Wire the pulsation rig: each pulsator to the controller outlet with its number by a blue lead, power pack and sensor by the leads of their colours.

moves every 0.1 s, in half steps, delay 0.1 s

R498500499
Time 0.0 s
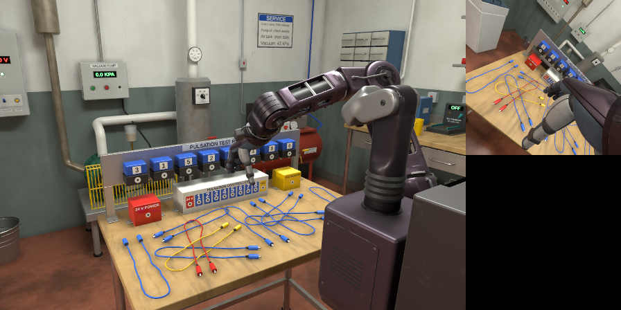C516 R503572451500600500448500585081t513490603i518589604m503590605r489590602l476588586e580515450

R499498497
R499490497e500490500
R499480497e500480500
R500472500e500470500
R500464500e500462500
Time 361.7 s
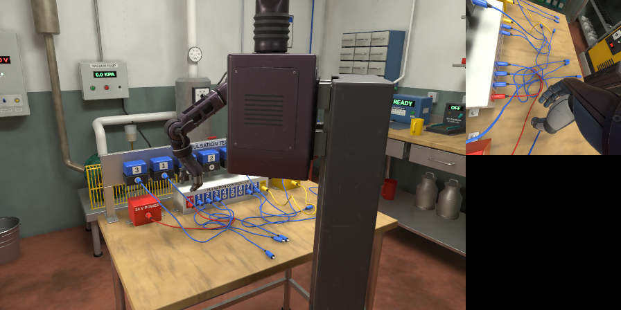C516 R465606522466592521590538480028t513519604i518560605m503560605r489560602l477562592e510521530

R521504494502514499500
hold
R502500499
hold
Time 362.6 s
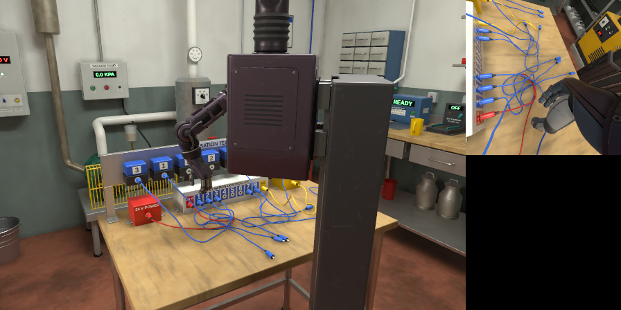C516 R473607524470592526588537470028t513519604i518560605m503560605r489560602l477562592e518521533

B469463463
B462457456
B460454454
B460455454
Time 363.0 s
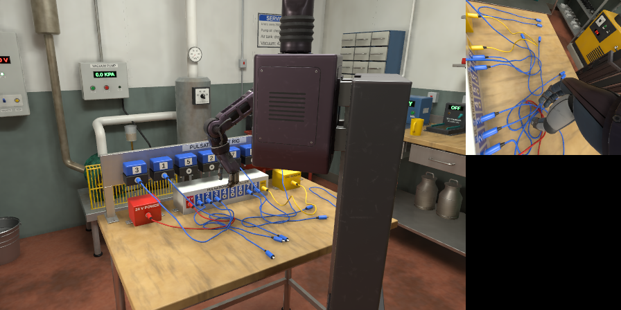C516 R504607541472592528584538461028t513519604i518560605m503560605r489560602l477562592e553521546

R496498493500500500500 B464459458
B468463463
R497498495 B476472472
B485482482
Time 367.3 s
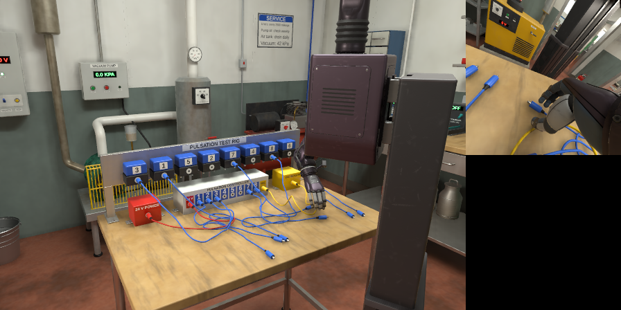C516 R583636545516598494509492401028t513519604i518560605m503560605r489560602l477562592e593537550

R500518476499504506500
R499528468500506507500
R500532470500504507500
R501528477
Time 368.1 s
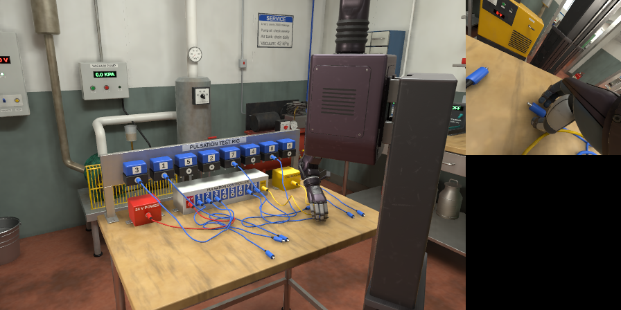C516 R583644538511599493506493400028t513519604i518560605m503560605r489560602l477562592e592542549

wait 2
Rt499505500i500495500m500496500r500496500l500495500
hold
Rt500505500i500495500m500496500r500496500l500495500
Rt500506500i500495500m500496500r500496500l500494500
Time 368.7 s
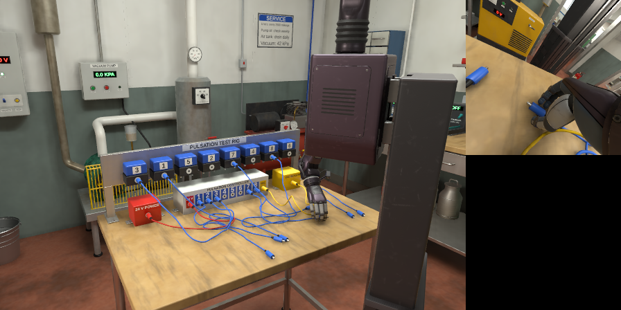C516 R583644539511599494506493400022t513521605i518556605m503557605r489557602l477557592e592542549

Ri500495500m500496500r500496500
Rt500506500i500495500m500496501r500496500l500494500
Rt500507499i500494500m500496500r500496500l500494500
Rt500507499i500494500m500495500r500496500l500494500
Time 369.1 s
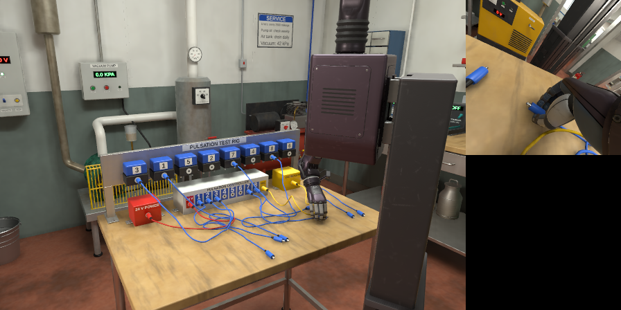C516 R583644539511599494506493400013t513525605i518550606m503552606r489552602l477551592e592542549

Rt500502499i500499499m500494499r500496500l500494500
Rt500505499i499496499m500499500r500493500l500497500
Rt501513496i499493497m500499498
Rt501519493i499490496m500498498
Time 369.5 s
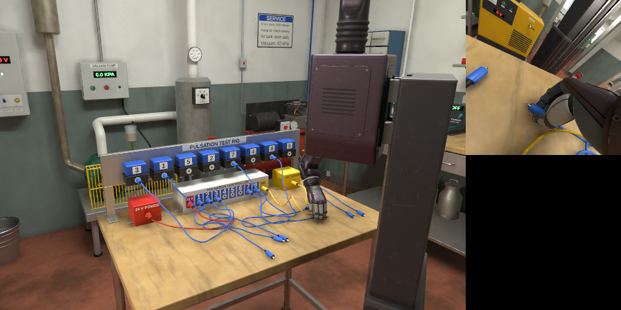C516 R583644539511599494506493400011t513525605i518549606m503549606r489546602l477545592e592542549

Rt502521493i499488496m501495498
R500500497r501497499
hold
Rt501520493l500499500
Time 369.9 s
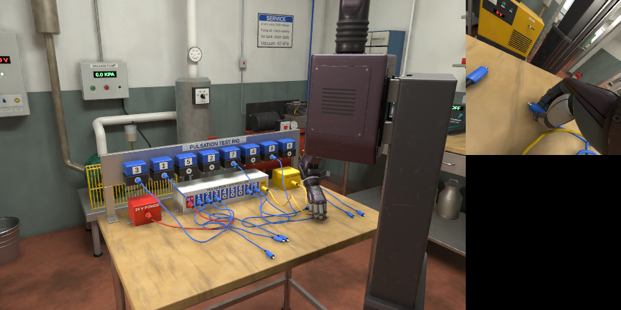C516 R583644538511599493506493400009t514527605i517549606m504549605r489544602l477545592e592542549

Ri500487495
hold
hold
hold
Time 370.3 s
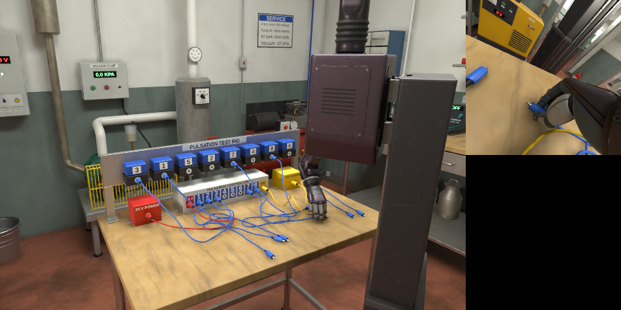C516 R583644538511599493506493400009t514527605i518548606m504549605r490544602l477544592e592542549

hold
R500496497
R499492498
R493480497503498500500
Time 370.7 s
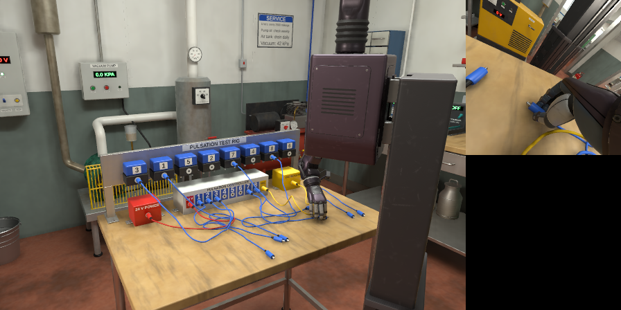C516 R583643538511599493506493400009t514527605i518548606m504549605r490544602l477544592e592541549

R484468495506492501500
R462456488516480501500
R438448483524468502500
R418444478531458505500e496470508
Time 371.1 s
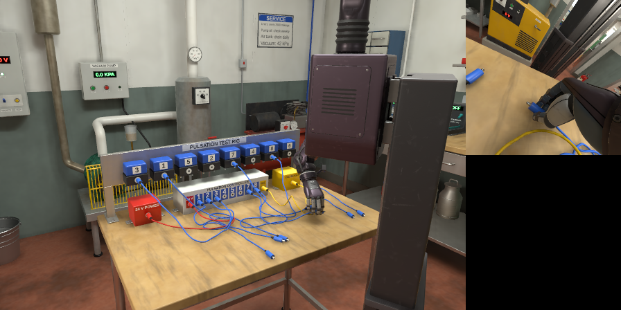C516 R575635537510599505520503402009t514527605i518548606m504549605r490544602l477544592e594533551

R402444474536450509500e479482508
R398446478539444513500e460490509
R398450482533440515500
R407456491524436512500
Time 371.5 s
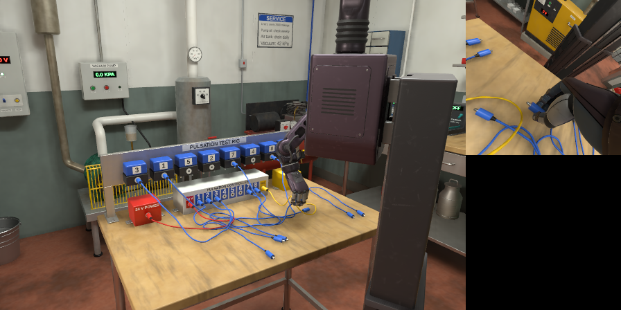C516 R554624533493595531554530422009t514527605i518548606m504549605r490544602l477544592e586531553

R416462499514434509500
R420466506507430507500
R424466511504426502500e435478503
R428468513502426499500e436476500
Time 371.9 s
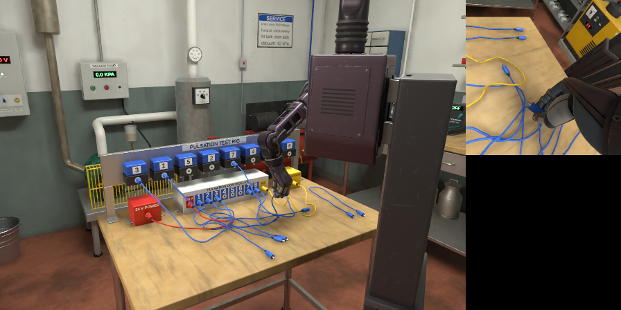C516 R534615535470592527586538466009t514527605i518548606m504549605r490544602l477544592e573528553

R428468513502426499500e450476499
R428470513500426500500e456478497
R429470514501428502500e456478494
R432478515503432500500
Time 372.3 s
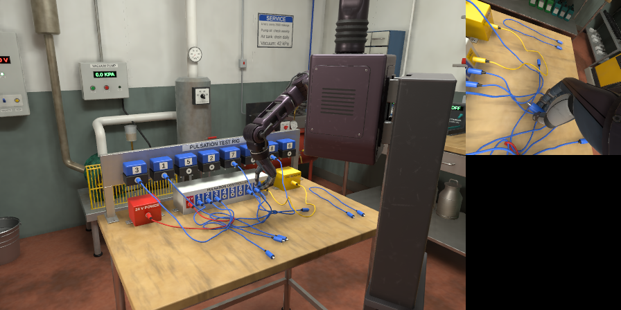C516 R520610537461592511592538510009t514527605i518548606m504549605r490544602l477544592e562523553

R436492514503438500500
R446522514501450502500
R462552515500466500500
R475580516500482500500
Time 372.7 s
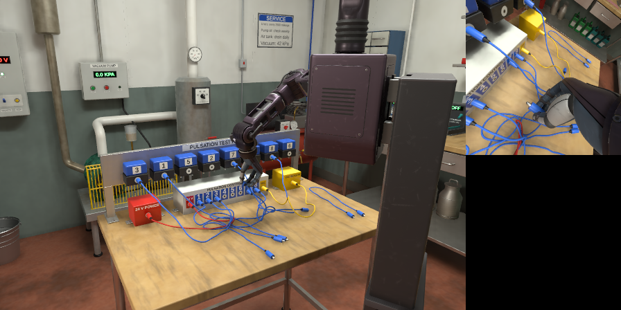C516 R509614540460592497582537543009t514527605i518548606m504549605r490544602l477544592e555525551

R483596517
R486588522501498502500
R486572525
R486546525
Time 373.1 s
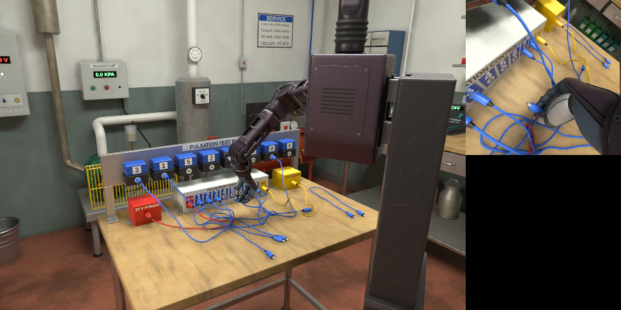C516 R505632545460592495581537546009t514527605i518548606m504549605r490544602l477544592e549537546

R488524521
R492508513
R496500505
R498498501
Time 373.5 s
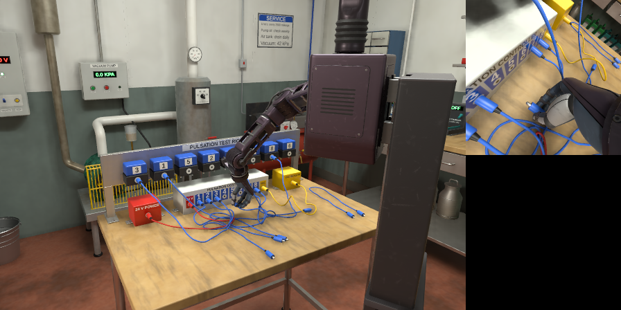C516 R503636549460592495581538546009t514527605i518548606m504549605r490544602l477544592e547539545

hold
hold
hold
hold
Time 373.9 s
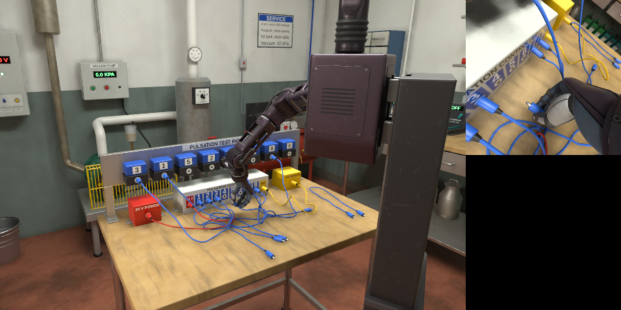C516 R503636549460591496581538546009t514527605i518548606m504549605r490544602l477544592e547539545

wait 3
R500500503
R495500511499500498500
R488500524
R481500536496498498500
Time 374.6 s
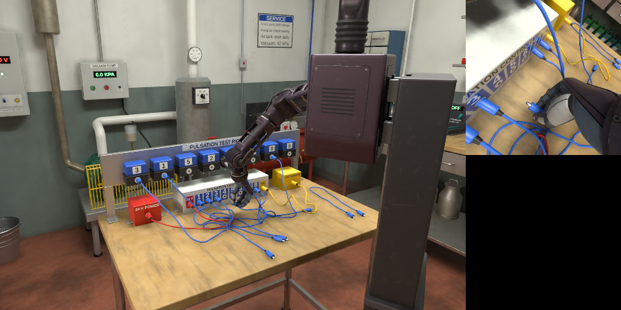C516 R502636552461592495581537546009t514527605i518548606m504549605r490544602l477544592e547540544

R479500542496498498500
R479500542496498498500
R480500534
R484500526
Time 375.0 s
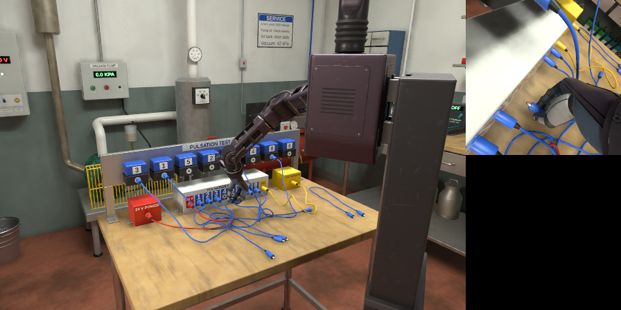C516 R498636560462592492581537545009t514527605i518548606m504549605r490544602l477544592e543542542

R489498518500498500500
R492498513
R496498508
R498498504
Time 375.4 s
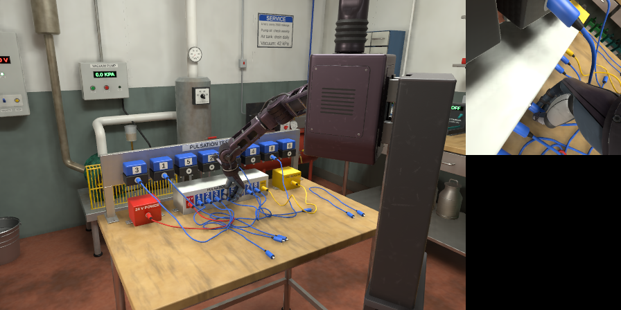C516 R496636563463592491580537546009t513527605i518548606m504549605r490544602l477544592e542544540

R498498504
hold
hold
hold
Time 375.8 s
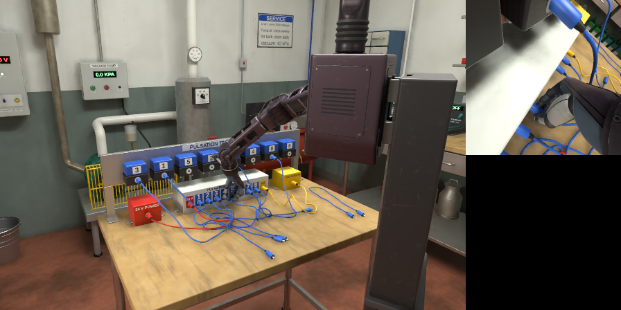C516 R496636564462592491580537546009t513527605i518548606m504549605r490545602l477544592e542544540

Rt503530486i498482492m500492496r500496498
R497498502t505539478i498477489m500489495r501495497
R495498504l500499500
R491496504t506539477
R490496507t506539477i497476488
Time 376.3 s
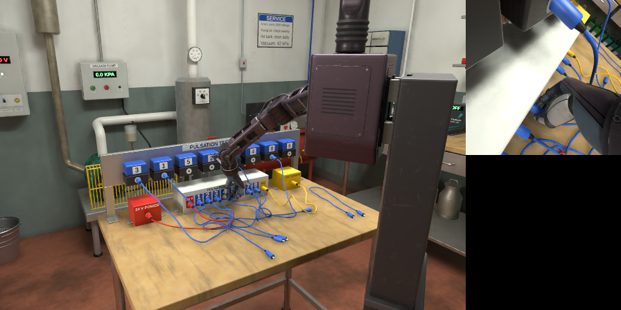C516 R496636564463592491580537546008t512528605i518548606m503549605r490545602l477543592e541544540

R489498508m501489495r500496498
R487498512
R485496513
R483496515
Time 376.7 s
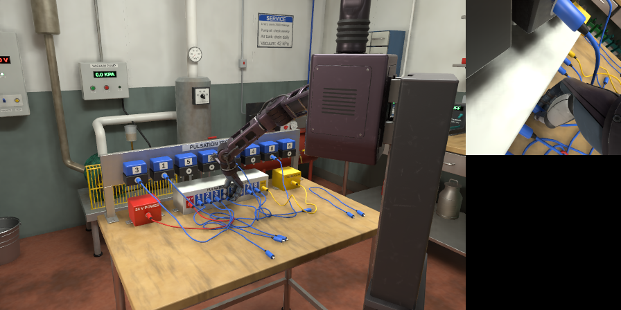C516 R495636565463592490581537546007t511529604i518549606m504549606r489545602l477543592e540545538

R483496515
R488498511
R489498513
R489498513
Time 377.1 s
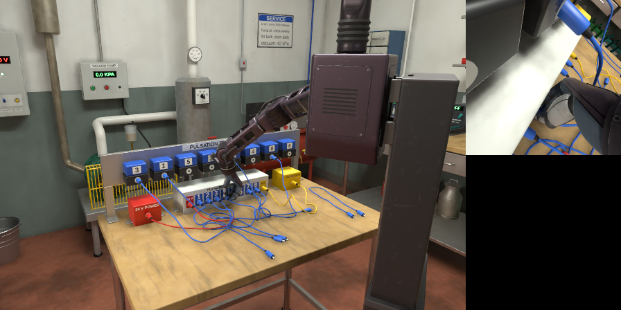C516 R494636566463592490581537546007t511529604i518549607m504550606r489546602l477543592e539546538

hold
R495498506
R500498500
R505500494
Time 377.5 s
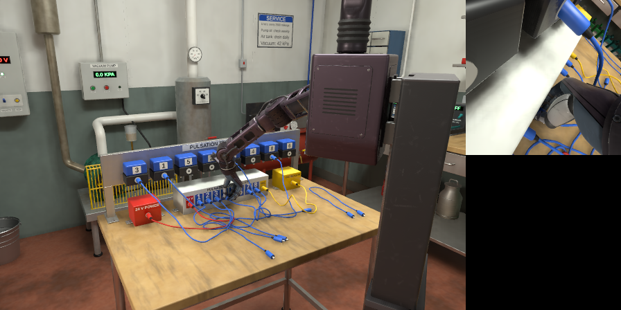C516 R494636566463592490581537546007t511529604i518549607m504550606r489545602l477543592e540545539

R509500489
R509500489
hold
hold
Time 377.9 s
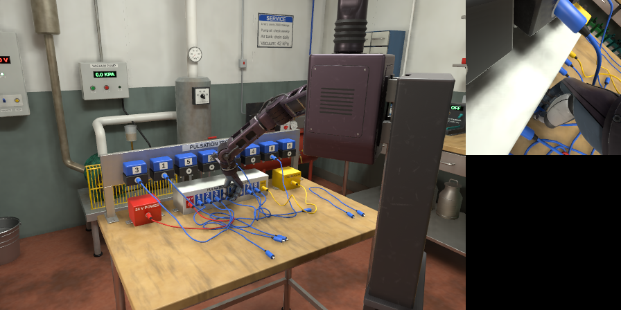C516 R495636565462592491580538546008t513529604i518549607m505549606r489545602l477543592e541544540

R502496496500500500500
hold
hold
hold
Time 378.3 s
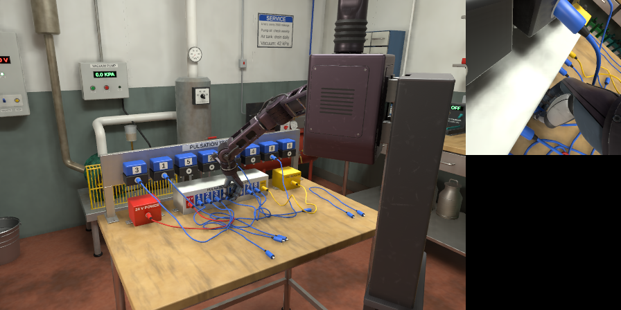C516 R495636565462592491580538546008t513529604i518549607m505549606r489544601l477543592e541544540

R500498497
hold
hold
hold
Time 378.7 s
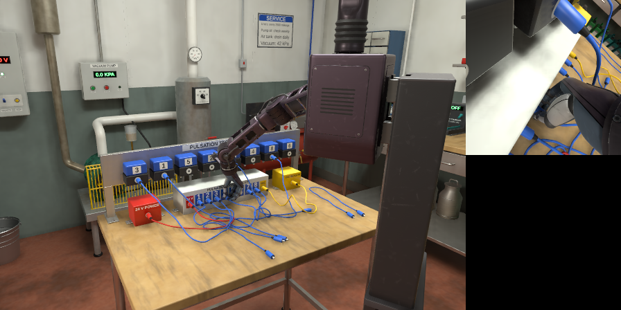C516 R495636565462592491580538546008t513529604i518549607m505549606r489544601l477543592e541544540

Rt505538478m499488494l500499500
Rt504534483i498478490m499490495r501499499l499501500
Rt502517494i499492496m499499498r500506500l499505500
Rt500497499i500507499m500508499r499513501l499516500
Rt500490500i500511499m500510500r500510501l501518500
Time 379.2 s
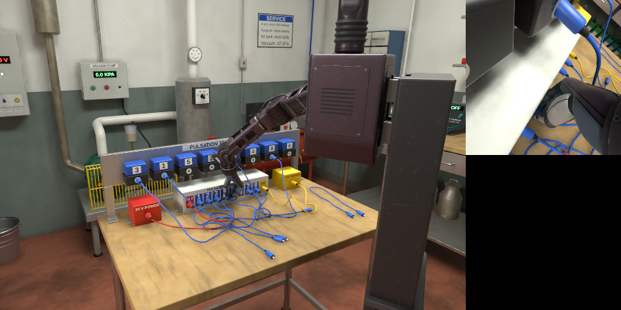C516 R494636565462592491580538546010t513529604i518551606m503552605r489550602l476549592e541544540

Rt500488500i500510499m500509500r500510501l501512500
Rt500491500m500505500l501506499
Rt500497500i500501500m500501500
hold
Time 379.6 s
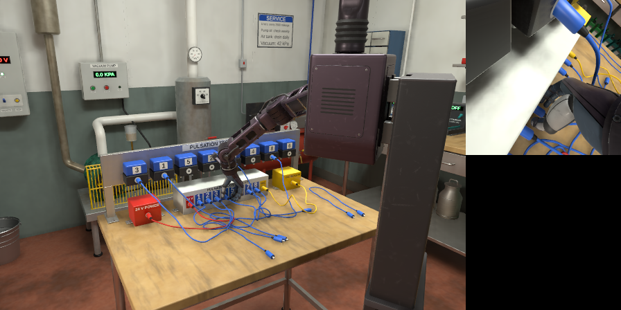C516 R495636565462592491580538546030t513518604i518560605m503560605r489560603l477562591e541544540

R504498495t500501500
R509496491
R513488488
R517476483
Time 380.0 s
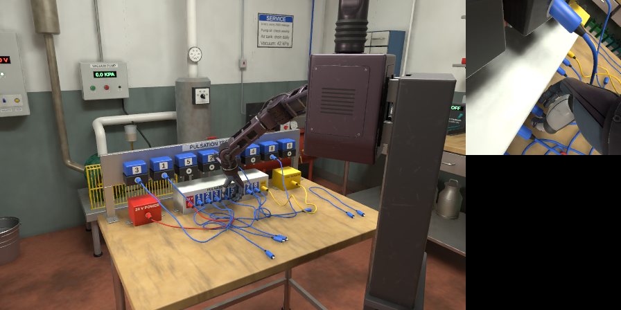C516 R496635564462592491580538546028t513519604i518560605m503560605r489560603l477562591e543542541

R524462475
R529446464499500498500
R529428459
R527410458
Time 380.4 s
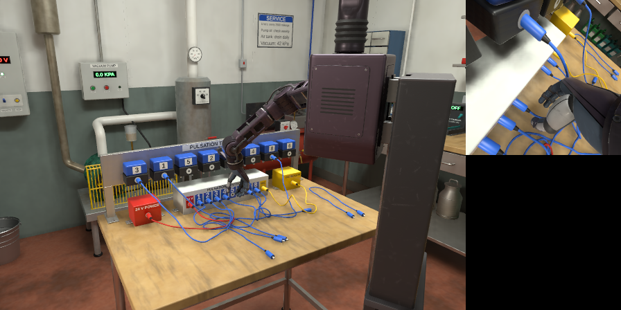C516 R501624558462592491580538546028t513519604i518560605m503560605r489560603l477562591e550533548

R523400464500504500500
R522398472500508500500
R531414478499518498500e541448515
R542442479499532498500
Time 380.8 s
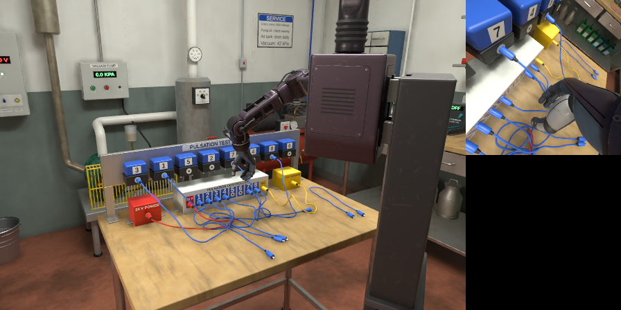C516 R508603552461592495584538538028t513519604i518560605m503560605r489560603l477562591e560520552

R558474478499550498500e533472508
R571502478500564500500
R579518480500570500500
R582526480500574500500
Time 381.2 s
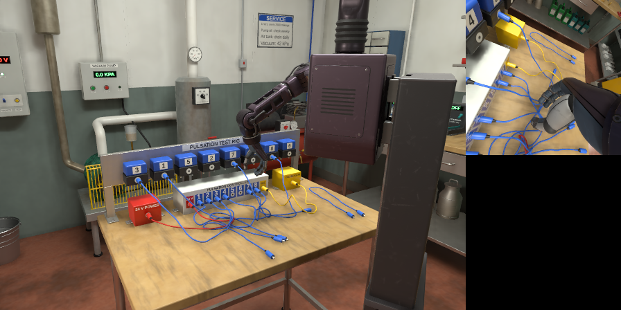C516 R523603548463592513592538496028t513519604i518560605m503560605r489560603l477562591e569518554

R582526480499574498500
R585528481500576497500
R584530486498572494500
R587532491495570489500
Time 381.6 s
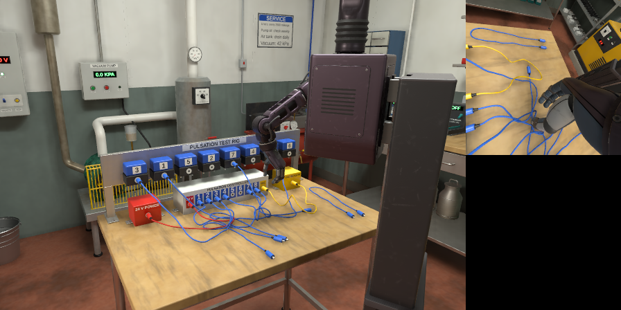C516 R539609546474593528581536454028t513519604i518560605m503560605r489560603l477562591e581522554

R594534501487566482500
R600540512478560476500
R600544522470554475500
R593544529466550477500
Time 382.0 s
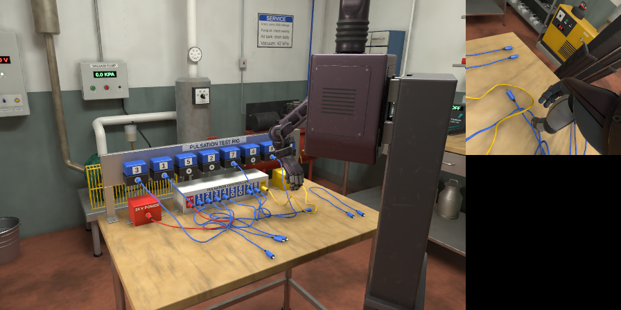C516 R561618548501598519556516419028t513519604i518560605m503560605r489560603l477562591e591525553

R574546540469542481500
R545546552476532488500
R515546551485520493500
R492546543495510496500
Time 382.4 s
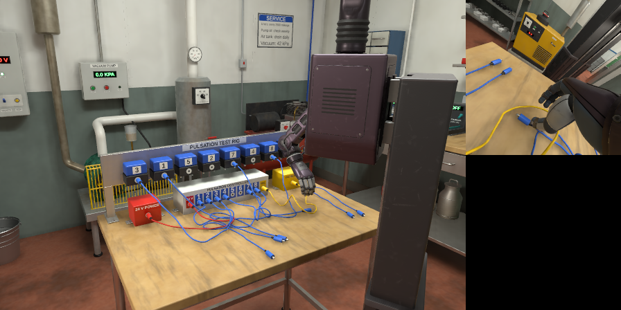C516 R572628557513599499534494406028t513519604i518560605m503560605r489560603l477562591e585534552

R487542527
R493534507500500500500
R499522496
R500512493
